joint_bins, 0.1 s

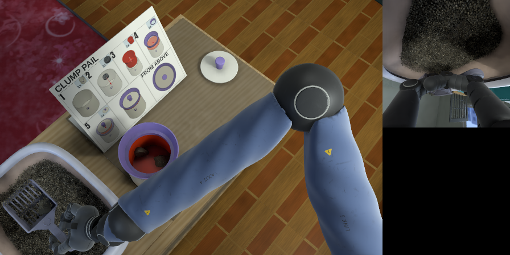R joints 124 18 -123 117 -32 -18 50, 785 153 150, 54 46 -71, -70 72 -6, 0, tips 0 -3 165, 15 -22 123, -15 32 178. Torso joints 530. Base. Camera 444 -28 1173, 30 -26 -92, -65 -76 0

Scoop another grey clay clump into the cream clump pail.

127 125 130 126 127 128 130 0 128 128 128 128 128 128 128 128 128 128 128 128 128
